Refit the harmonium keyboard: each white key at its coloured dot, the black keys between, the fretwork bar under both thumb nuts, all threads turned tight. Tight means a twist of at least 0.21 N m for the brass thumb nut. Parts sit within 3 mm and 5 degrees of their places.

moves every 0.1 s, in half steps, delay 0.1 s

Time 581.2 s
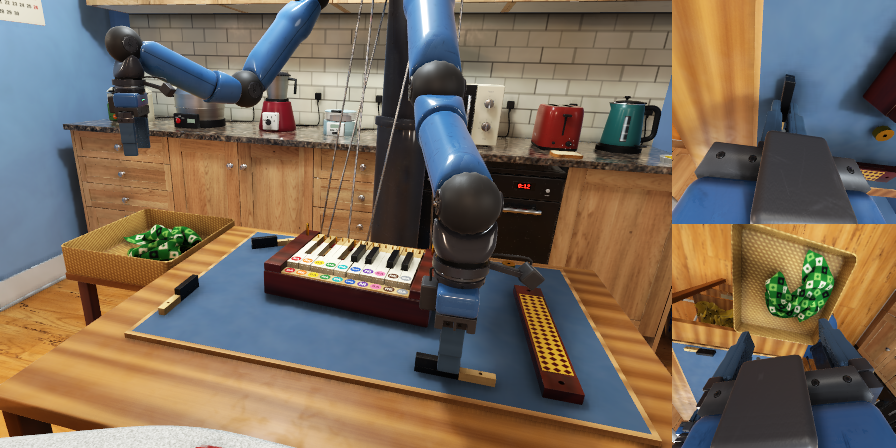C519 R388547496500600500485500599094e442511550 L546594367501600499527500596011e549505441

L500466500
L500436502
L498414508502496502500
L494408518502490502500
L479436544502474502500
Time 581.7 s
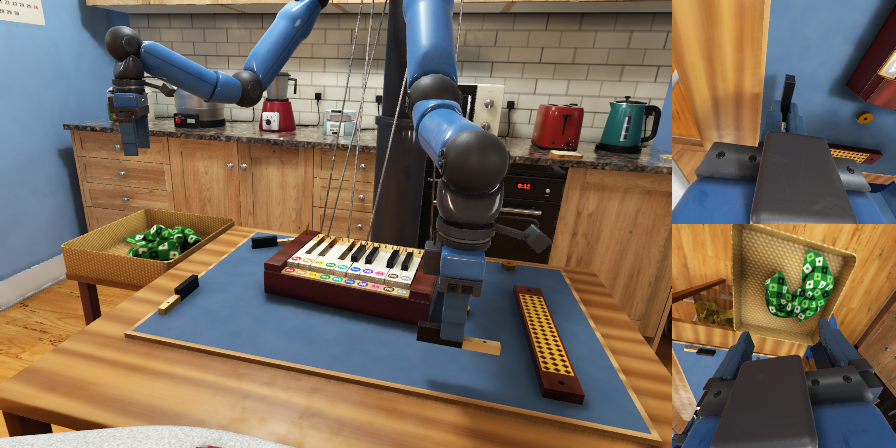C519 R388547496500600500485500599094e442511550 L545579368501600499525501597011e549510447

L465474571502456502500
L452494597502442500500
L442500613502432500500
L440500619500428500500
L442500621502426500500
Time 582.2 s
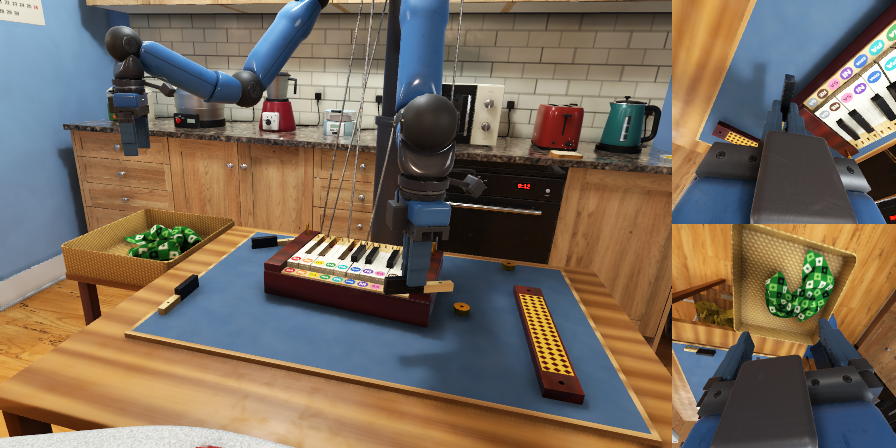C519 R388547496500600500485500599094e442511550 L534573392500600499475501597011e546524467

L442502621502426502500
L442502619502426502500
L442502619502426502500
L444502615502430500500
L455506593502442500500
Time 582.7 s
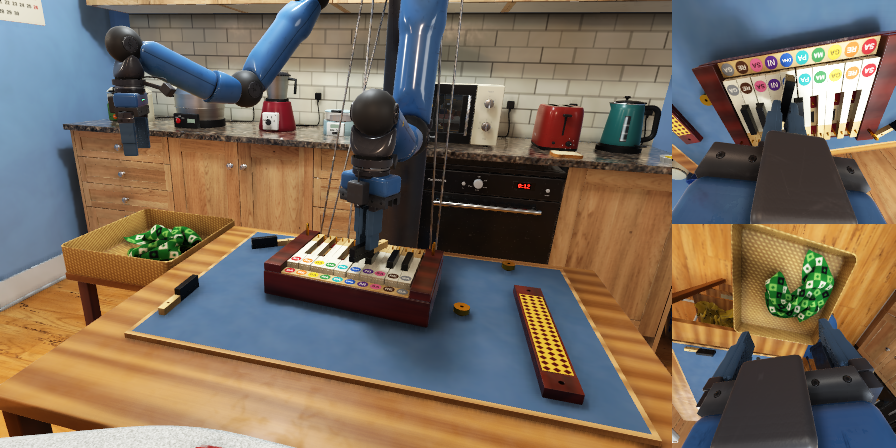C519 R388547496500600500485500599094e442511550 L519573425500600499418501558011e547533495

L467508567502458502500
L481508538502476502500
L492508512
L498504502500498500500
hold
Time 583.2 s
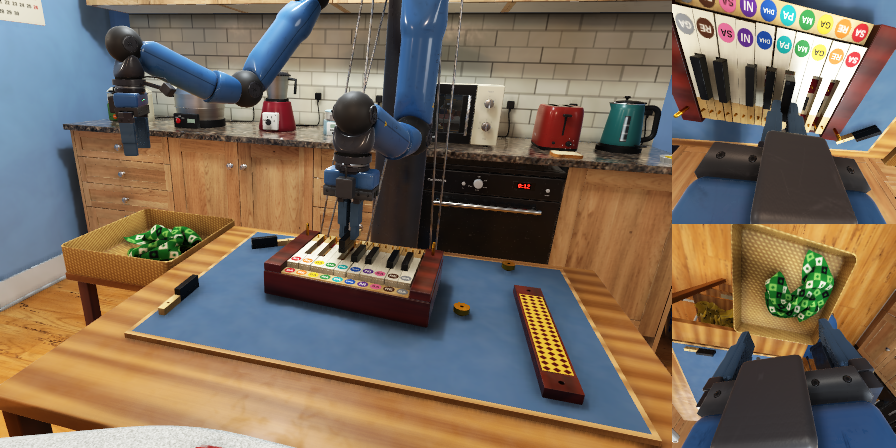C519 R388547496500600500485500599094e442511550 L513575437500600500406500534011e551534505

hold
hold
hold
hold
hold
L500502500
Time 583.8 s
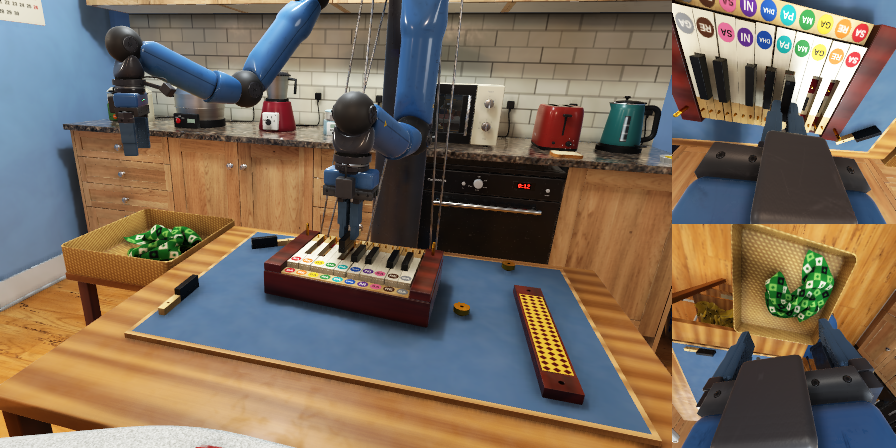C519 R388547496500600500485500599094e442511550 L513575437500600500406500534011e551534505

L500504502
L500506502
L500508502
L500510500
L500510500
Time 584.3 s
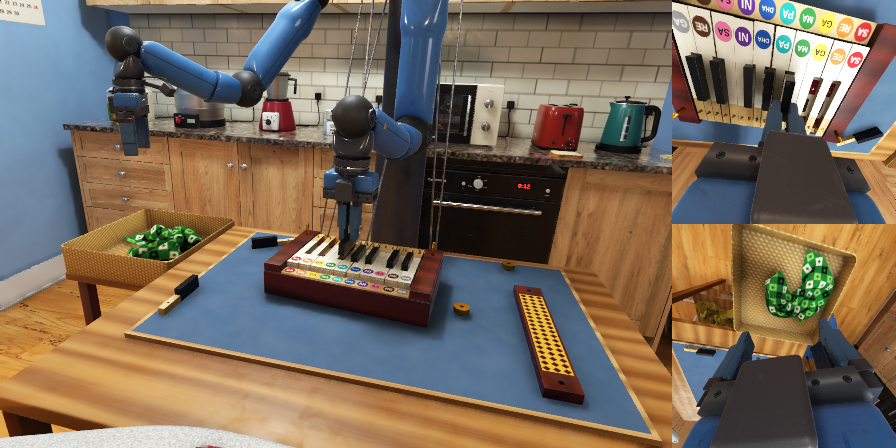C519 R388547496500600500485500599094e442511550 L513577438500600500406500534011e551534506

L500508500
L500508500
L500510500
L502510500
L502510500
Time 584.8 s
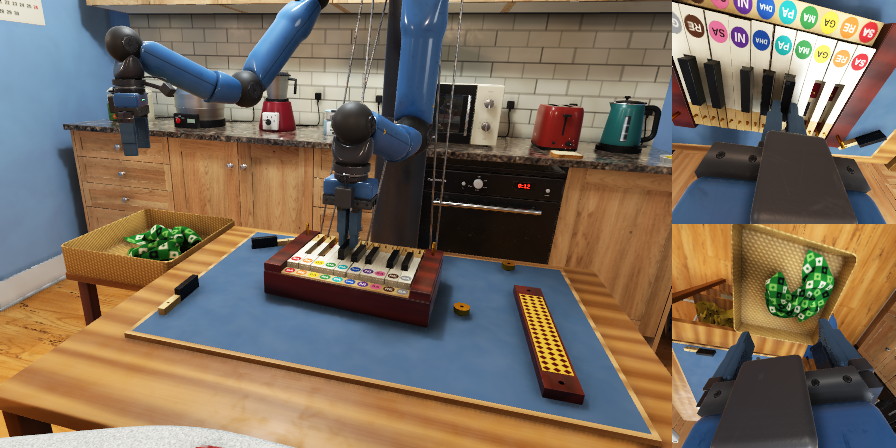C519 R388547496500600500485500599094e442511550 L512579438500600500406500534011e551534506

L500510500
L500508502
hold
L500502502500500500510
L500502500500500500504
hold
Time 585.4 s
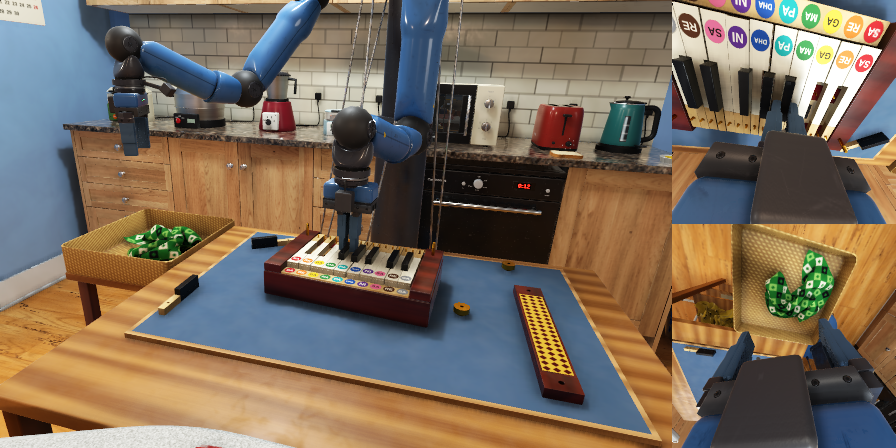C519 R388547496500600500485500599094e442511550 L513581438500600500406500534011e551534506

hold
hold
hold
hold
hold
L500486502
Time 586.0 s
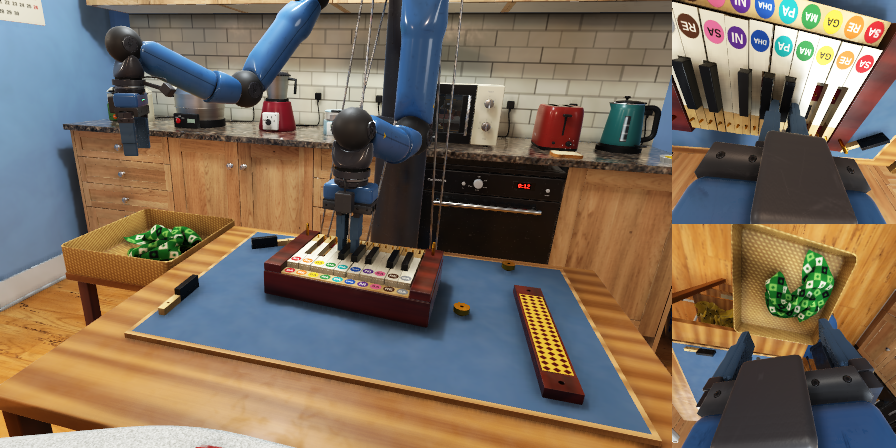C519 R388547496500600500485500599094e442511550 L513581437500600500406500534015e551534506

L498476500500502500500
L492480498500510500500
L482488494500522500504
L458494487500546500500
L436498481500572500500
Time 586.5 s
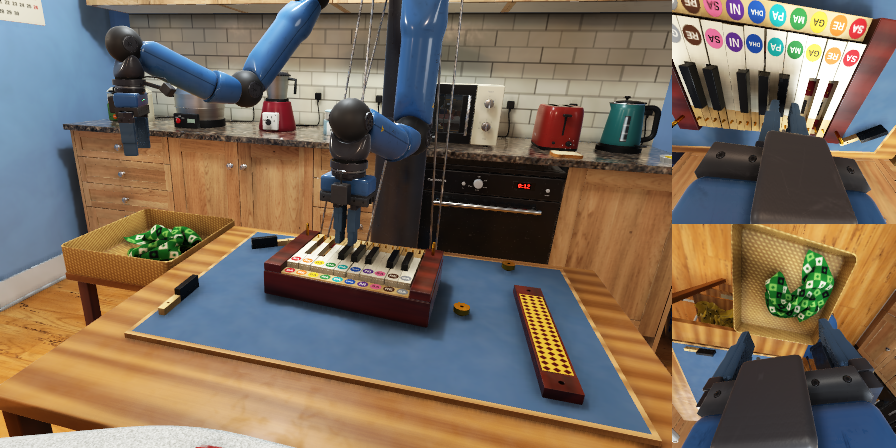C519 R388547496500600500485500599094e442511550 L510577437500600500409500542015e550534505

L422498477500590502500
L416498475500598502500
L414500475500600500500
L414500477500600500500
L414498475500600502500
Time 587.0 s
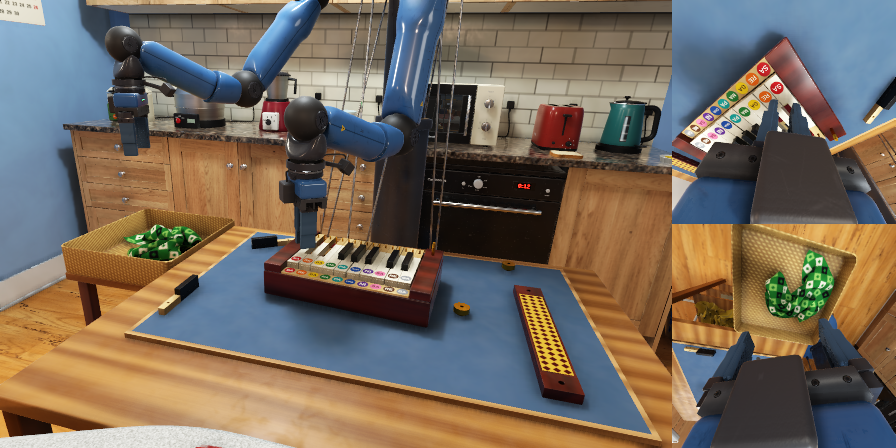C519 R388547496500600500485500599094e442511550 L489577431500600500471500596019e539532492

L414498475500600502500
L414498475500600502500
L414498475500600500500
L414498475498600502500
L414498477500600502500
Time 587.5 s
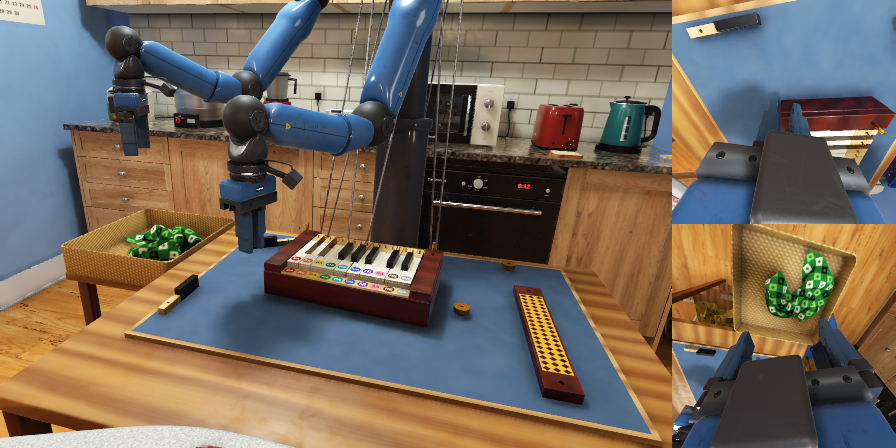C519 R388547496500600500485500599094e442511550 L465577424501600501563499578019e522524479

L414500477500602500500
L416500475500598502500
L428504479500586502500
L444508483498568502500
L466510489498542502500
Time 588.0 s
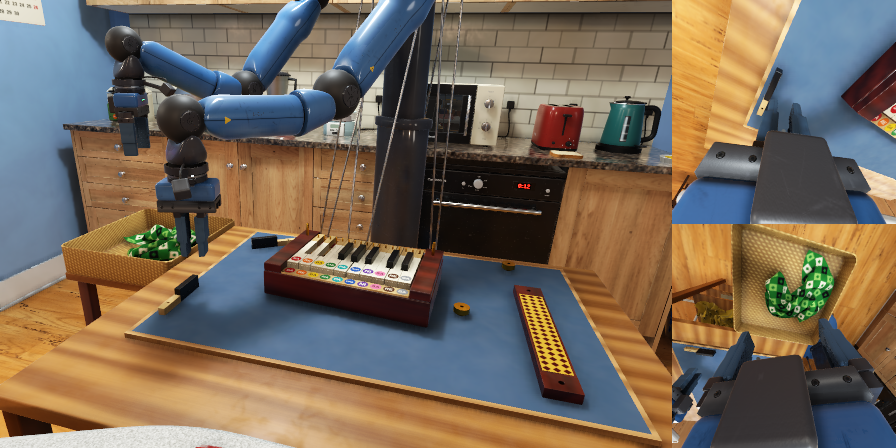C519 R388547496500600500485500599094e442511550 L442578418501600501600499496019e503508468

L486508496500520500500
L496504498
hold
hold
hold
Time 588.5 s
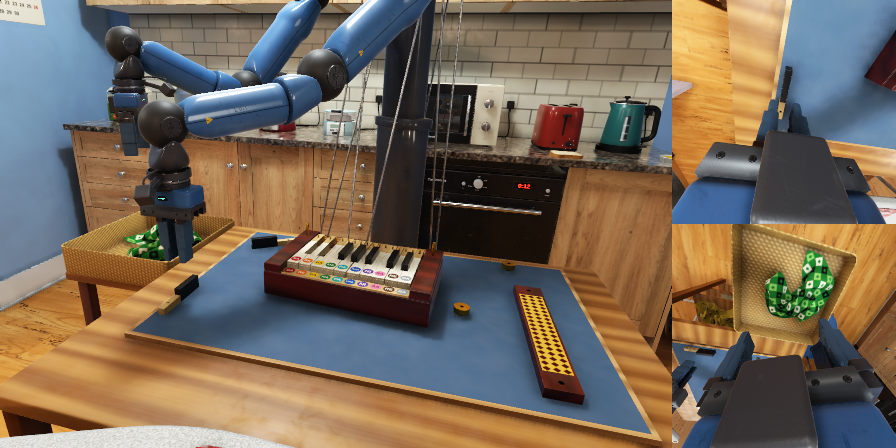C519 R388547496500600500485500599094e442511550 L437579417501600500597499476019e497501464

R500500500
R500510500e500510500 L500510500e504516502
R500526500e500526500 L500526500e504532502
R500538500e500538500 L500538500e502542502
R500538500e500540500 L500538500e502542502
R500530500e500532500 L500530500e502534502
